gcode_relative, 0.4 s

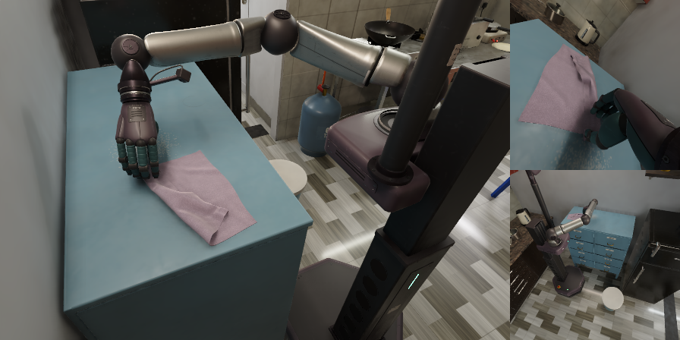R 175 598 1138, -9 7 -99, -98 17 10, 31, tips 15 24 124, 21 70 125, 4 70 125, -12 71 122, -28 73 110. Camera -372 610 1575, 68 -32 -66, -41 -91 2

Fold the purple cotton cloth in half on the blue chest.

G91 G1 X21.5 Y-5.0 Z8.3 A0.1 B0.6 C0.0 S44.0
M100 (thumb) 0.5 3.1 -0.5
